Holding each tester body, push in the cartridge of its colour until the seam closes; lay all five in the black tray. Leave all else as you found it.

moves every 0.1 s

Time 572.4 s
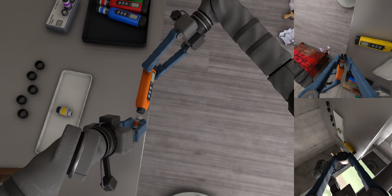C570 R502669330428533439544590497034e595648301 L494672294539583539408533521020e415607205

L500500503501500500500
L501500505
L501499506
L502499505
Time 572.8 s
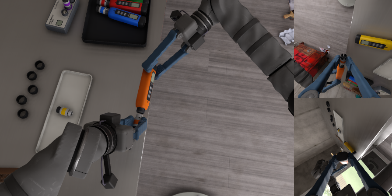C570 R502669330428533439544590497034e595648301 L494672295539583540408532521020e415607206

L501499504
L501500503
L500500504500499499500
L501500503499500497500
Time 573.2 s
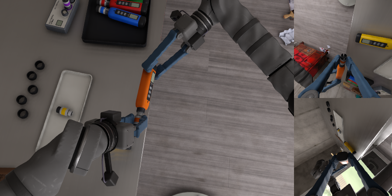C570 R502669330428533439544590497034e595648301 L495672297539583540408533521020e416607207

L500500502499500496500
R500500500 L500500501501500501500
L500500501502499507500
L501499502502499506500
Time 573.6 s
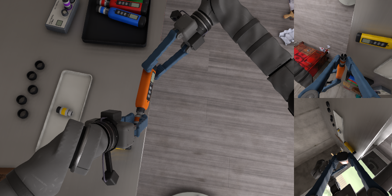C570 R502669330428533439544590497034e595648301 L495672297537583541407531521020e416607208

L501499503500500500500
hold
hold
hold
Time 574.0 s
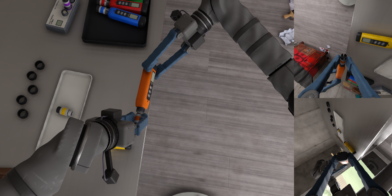C570 R502669331428533439544590497034e595648301 L495671298538583540408532521020e416607208

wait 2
L500499503
R499501498500499500500 L500497505501500500500
R499501497 L500496508502500500500
R499502495500498500500 L501495509503500500500
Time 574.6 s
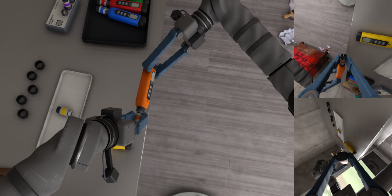C570 R502669331428533439544590496034e595648301 L495671298539583540408532521020e416607209

R498502494 L500494510
L500494511504500500500
R497503492
L500494510
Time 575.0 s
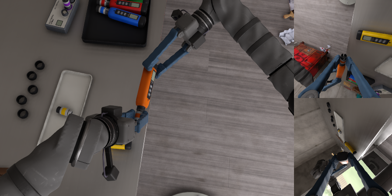C570 R502669331428532439543590496034e595648301 L495671300539583541408532522020e416607209

R497504491501497499500
R497503493 L500496507
R497503494 L499498505502499500500
R498503496501498499500 L499501502500499500500
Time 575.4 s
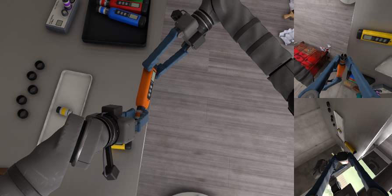C570 R502669331428532439544590495034e595648301 L495670300539582541408532522020e416607210

R498502497501499499500 L499503499499499500500
R499502499501500499500 L500504496498499500500
R500500500 L500504496498499500500
hold
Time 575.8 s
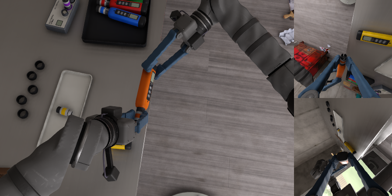C570 R502669330428533438544590496034e595648301 L495671299539583541408532521020e416607209

hold
hold
L500501498499500500514
hold
hold
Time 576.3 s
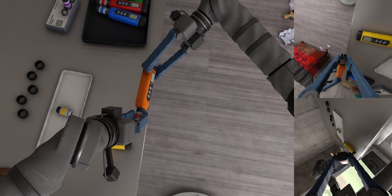C570 R502669330429533438545589497034e595648301 L495671299539583541408533521020e416607209

hold
hold
hold
R500500501
R501500504 L498496497
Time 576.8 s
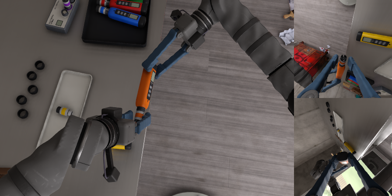C570 R502669331428533439545589497034e595648301 L495672299539583540408533521034e416607209

R501500507499501500500 L495491494
R501500513497504499500e492496500 L488486492499497501500
R499501517494508498500 L482484493499493502500
R498503519491512496500 L476488498498487503500
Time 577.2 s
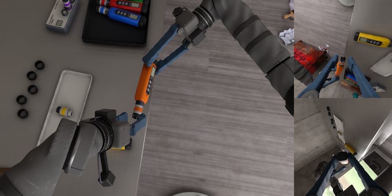C570 R502669335426532441545589490034e593646301 L491667296536584541407532516034e415605206

R496505518489516494500 L472494503498482504500e499487494
R495505518487518493500 L471499507498478505500
R495505518486519493500 L470501509498477506500
R495505518486519494500 L470503509497477506500
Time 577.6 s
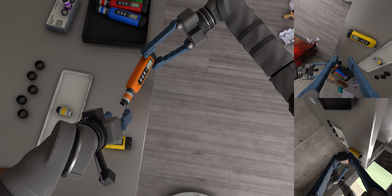C570 R500671341417530453548582468034e596650301 L481667298520587546404527492034e415601204

R494506517486519494500 L469503510497477506500
R495506517487519494500 L469505510497477506500
R495506517486519494500 L469506509498477506500
R495506517486519494500 L469507509498477506500
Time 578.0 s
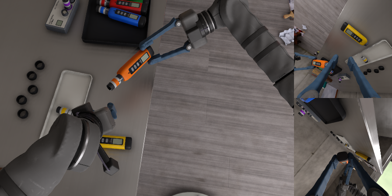C570 R499673347411530467544571446034e602655299 L471668302502589546408520466034e416599207

R495506518486519494500 L470508508498477506500
R495506518487519493500 L470509508497477506500
R496505518487519493500 L470511508497476506500
R496506518487519493500 L469513508497476506500
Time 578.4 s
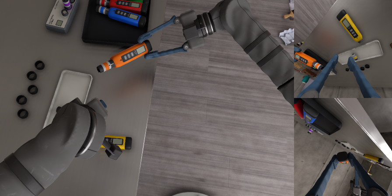C570 R497675353408534482535558426034e606658298 L460672304485590541420513442034e419598213

R496506517486518494500 L470514508498477506500
R495506517486518494500 L469516508498477506500
R496505517486518494500 L470517508498477506500
R496506517487519494500 L470518508497477506500
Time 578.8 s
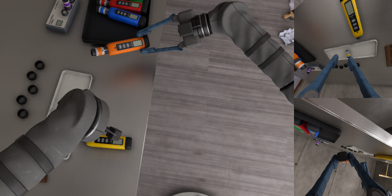C570 R495677359408539496522542412034e609658298 L450677307469589532438506422034e422598220

R496506518487519494500 L470518507497477506500
R496506517487519493500 L471519507498477506500
R496506517486519493500 L472519506498478506500
R497506517486519493500e500486508 L477516505498482505500
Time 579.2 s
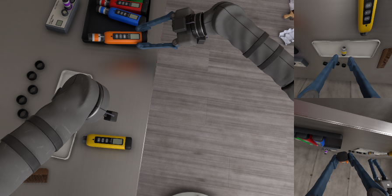C570 R494679365412547509504526403034e610656299 L440683310456588520460500408034e427600228

R497506517487519494500 L483511504499487504500
R497506517487518494500 L490507502499493502500
R496506517487518494500 L496503501500497501500
R496506517486518493500
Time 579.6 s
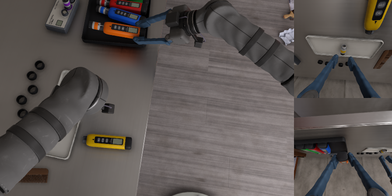C570 R493682371419555519484511402034e608651301 L437686310452587514469498405034e430602232

R497505516487518493500
R498505513489515494500
R498504509492511496500
R499502506496507498500
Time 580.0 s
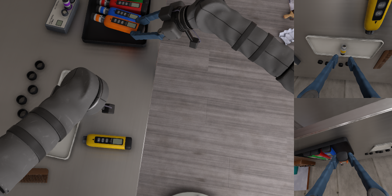C570 R492683375427563525468500405034e603646303 L437686310452587515468499405034e430602232

hold
hold
hold
hold
R499504501500499500500 L498504502501499500500
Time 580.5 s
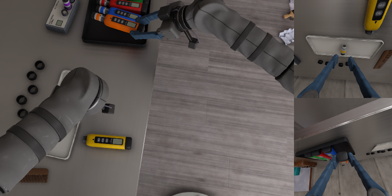C570 R492683375428564526466500406034e602646303 L437686310452587515468499405034e430602232

R499511502 L497510503
R498520504 L496520504
R499526507500499500500 L495526503
R500524511501500500500 L496525502
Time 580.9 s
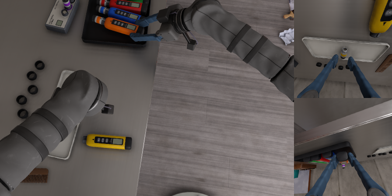C570 R491690377427564525468500405034e599647302 L435692312452587515469499405034e430605233

R501519514502500499500 L497518501501500500500
R502510518503500499500 L499510501
R502505521504500499500
R502502523504500499500
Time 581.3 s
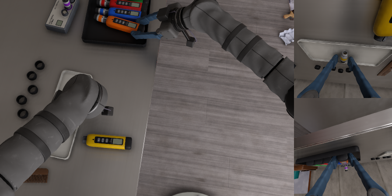C570 R492694383428564526468503405034e593646301 L435696312452586515469500405034e430608233

R502500523505501499500
R502500522504501498500
R502500518504501498500
R501500511
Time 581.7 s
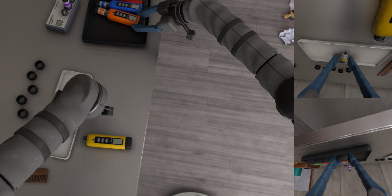C570 R492694390429564529468508405034e584640301 L435696312452586515469500405034e430608233

hold
hold
R500501501
hold
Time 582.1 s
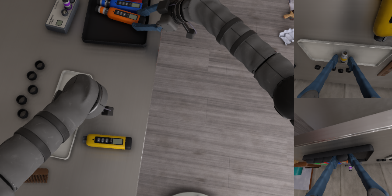C570 R493694390429564530468509406034e582639301 L435696312452586515469500405034e430608233

hold
hold
R500501500500500500510 L500500500500500500466
R500501500500500500506
hold
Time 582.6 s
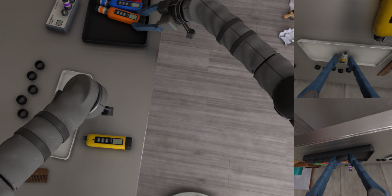C570 R493694390429563530468509406034e582639301 L435696312452586515469500405034e430608233

hold
hold
hold
hold
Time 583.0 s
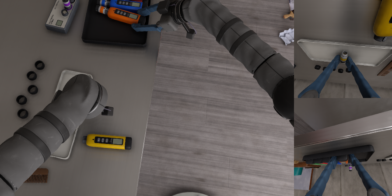C570 R493694390429564530468509406040e582639301 L435696312452586515469500405020e430608233

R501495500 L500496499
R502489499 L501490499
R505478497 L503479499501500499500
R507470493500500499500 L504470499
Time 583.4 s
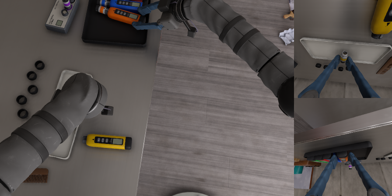C570 R493690390429564530468509406040e586640302 L435692312453587516469501405020e430606232

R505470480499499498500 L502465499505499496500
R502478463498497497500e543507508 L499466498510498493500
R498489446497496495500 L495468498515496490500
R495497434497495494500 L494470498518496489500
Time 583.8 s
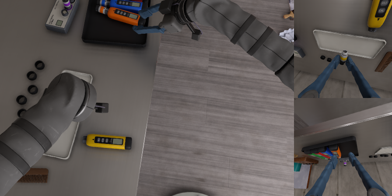C570 R494683380431566528470509405040e600642304 L435682311458588523471511405020e425602225

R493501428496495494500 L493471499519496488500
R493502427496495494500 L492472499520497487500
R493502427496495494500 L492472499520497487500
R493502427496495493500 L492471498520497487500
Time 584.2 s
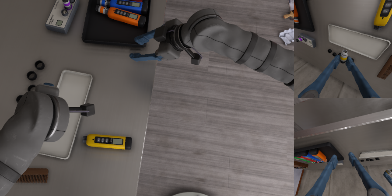C570 R492683353435573522475507403040e609645304 L433671311470585544480539410020e417603210

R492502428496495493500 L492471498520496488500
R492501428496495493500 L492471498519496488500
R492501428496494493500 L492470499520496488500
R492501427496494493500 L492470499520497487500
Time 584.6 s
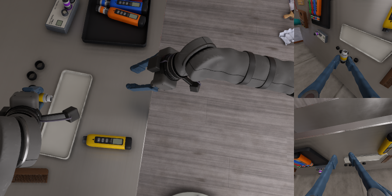C570 R489683329440578516481505402040e610646304 L430661310479577561492561421020e412607195

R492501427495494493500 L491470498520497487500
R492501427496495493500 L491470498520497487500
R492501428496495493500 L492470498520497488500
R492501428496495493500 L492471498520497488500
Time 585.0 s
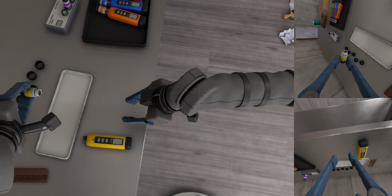C570 R487684304445583510487503401040e606645304 L427650310487563577505578437020e410610182

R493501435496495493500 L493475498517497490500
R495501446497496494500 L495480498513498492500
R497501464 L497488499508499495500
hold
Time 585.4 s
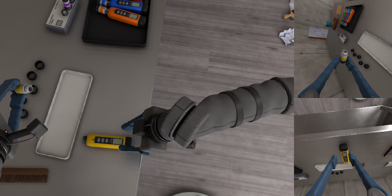C570 R485684288450586505491501400040e598643304 L426644309490553584513585448020e410611173

L499498500
R500500499
hold
L500500500
R499502500500500500507
